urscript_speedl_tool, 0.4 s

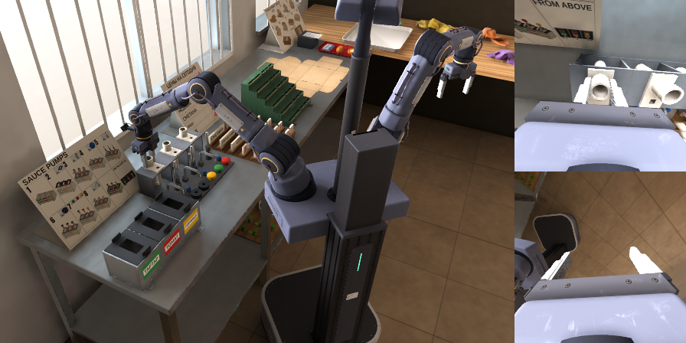R 773 855 1595, 0 100 0, 95 0 30, 110. L -434 1099 1460, 0 100 0, 46 -1 89, 33. Base. Camera 1232, 0 62 79, 100 0 0

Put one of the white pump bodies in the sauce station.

speedl(in_tool([0.000, 0.000, 0.000, 0.00, 0.00, 0.00]), a=5) # right
rq_move(0) # right
speedl(in_tool([0.001, 0.001, -0.117, 0.00, 0.00, 0.00]), a=5) # left
rq_move(204) # left
set_base([0.000, 0.000, 0.000])
